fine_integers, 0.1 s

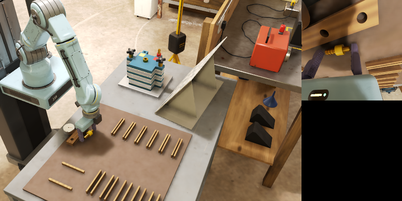R 488 -170 29, 0 0 -100, 15 99 0, 67. Base. Camera 1027 -869 962, -28 69 -66, 91 40 4
48764,-16980,2918,-2320,-31317,-7,6669,0,0,0

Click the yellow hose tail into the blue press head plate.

48762,-16982,2921,-2322,-31316,-6,2669,-1,7,0
